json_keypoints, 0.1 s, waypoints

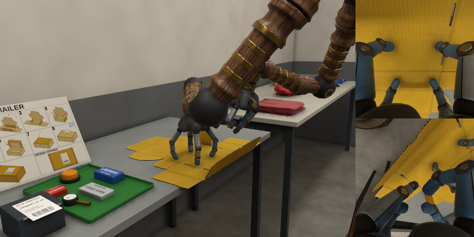R 469 -70 898, 26 0 -97, 97 -1 26, 14, tips 0 0 179, 34 0 132, 0 34 132, -34 0 132. L 597 53 801, 0 0 -100, -70 71 -1, 130, tips 0 75 179, 75 -1 179, 0 -75 179, -75 0 179. Base. Camera -123 1105 1255, 59 -77 -23, -80 -60 -2
{"right": {"points": [438.3, -69.8, 1014.2, 452.7, -69.8, 893.9, 485.8, -70.3, 902.7], "thumb": [0.0, 0.1, 179.0], "index": [34.0, 0.2, 131.9], "middle": [0.2, 34.0, 131.8], "ring": [-34.4, 0.0, 132.0]}, "left": {"points": [596.6, 53.7, 920.8, 544.5, 106.6, 800.4, 649.6, 0.0, 801.2], "thumb": [0.0, 74.6, 179.1], "index": [75.0, -0.7, 178.6], "middle": [0.3, -74.7, 178.8], "ring": [-74.9, 0.1, 178.6]}, "base": [0.0, 0.0, 0.000]}

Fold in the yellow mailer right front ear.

{"right": {"points": [437.0, -69.9, 1014.3, 452.0, -70.1, 894.1, 483.9, -70.5, 902.6], "thumb": [0.0, 0.4, 178.2], "index": [34.8, 0.3, 132.5], "middle": [0.2, 34.1, 131.7], "ring": [-34.7, 0.1, 131.8]}, "left": {"points": [594.2, 53.1, 913.3, 542.2, 107.1, 793.5, 646.9, 0.2, 793.2], "index": [75.0, 3.2, 180.5], "middle": [0.0, -74.9, 178.8], "ring": [-72.9, 1.1, 179.0]}, "base": [-0.1, -0.1, 0.000]}
